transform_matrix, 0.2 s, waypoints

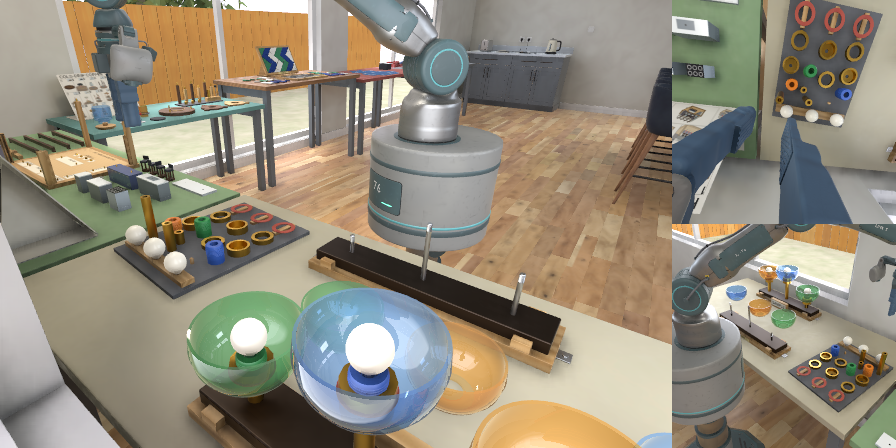R 716 -169 301, 0 -1 -100, -24 97 -1, 36. Base. Camera 737 805 484, -43 -79 -44, -88 47 1
matrix: -0.971 -0.240 0.005 0.716 -0.240 0.971 -0.005 -0.169 -0.003 -0.006 -1.000 0.301; gripper: 0.036
base: 0.000 0.000 0.000

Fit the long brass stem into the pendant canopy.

matrix: -0.971 -0.240 0.004 0.716 -0.240 0.971 -0.005 -0.169 -0.003 -0.006 -1.000 0.281
